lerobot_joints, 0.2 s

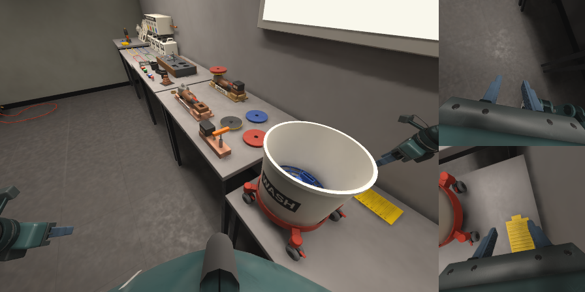R joints 75 66 -84 46 108 -69 -55, 522 -588 190, 30 18 -94, 51 -86 -1, 64. L joints 100 119 -124 134 58 -52 24, 287 433 163, 43 1 -90, 1 -100 0, 42. Torso joints 392. Base. Head 0 42. Camera 113 0 626, 74 0 -67, 0 -100 0
{"right_j1.pos": 75.4, "right_j2.pos": 66.2, "right_j3.pos": -83.9, "right_j4.pos": 46.3, "right_j5.pos": 107.9, "right_j6.pos": -68.7, "right_j7.pos": -55.2, "right_grip.pos": 58, "left_j1.pos": 100.5, "left_j2.pos": 118.8, "left_j3.pos": -124.3, "left_j4.pos": 133.7, "left_j5.pos": 58.0, "left_j6.pos": -52.5, "left_j7.pos": 24.3, "left_grip.pos": 38, "t1.pos": 391.9, "forward.pos": 0.0, "left.pos": 0.0, "turn_left.pos": 0.0, "pan.pos": 0.0, "tilt.pos": 42.0}

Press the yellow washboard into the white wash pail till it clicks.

{"right_j1.pos": 75.9, "right_j2.pos": 66.3, "right_j3.pos": -84.1, "right_j4.pos": 46.5, "right_j5.pos": 107.8, "right_j6.pos": -68.9, "right_j7.pos": -55.0, "right_grip.pos": 58, "left_j1.pos": 100.4, "left_j2.pos": 119.0, "left_j3.pos": -123.5, "left_j4.pos": 133.9, "left_j5.pos": 58.7, "left_j6.pos": -53.0, "left_j7.pos": 24.0, "left_grip.pos": 38, "t1.pos": 372.4, "forward.pos": -0.1, "left.pos": -0.1, "turn_left.pos": 0.0, "pan.pos": 0.0, "tilt.pos": 41.9}
